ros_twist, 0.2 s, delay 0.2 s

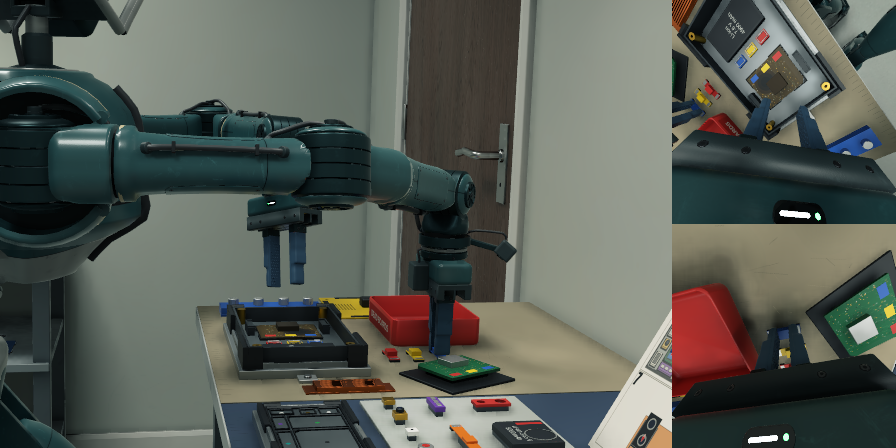R 559 -30 18, 0 0 -100, 1 -100 0, 15. L 361 95 86, 0 -30 -95, -59 77 -24, 38. Base. Camera 160 -1318 371, 19 97 -14, 98 -19 3

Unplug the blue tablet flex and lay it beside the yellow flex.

right_twist: {linear: {x: 0.000, y: 0.000, z: 0.000}, angular: {x: 0.00, y: 0.00, z: 0.00}}
right_gripper: {position: 0.007}
left_twist: {linear: {x: 0.005, y: -0.063, z: -0.008}, angular: {x: 0.61, y: -0.08, z: -1.24}}
left_gripper: {position: 0.038}
cmd_vel: {linear: {x: 0.000, y: 0.000}, angular: {z: 0.00}}
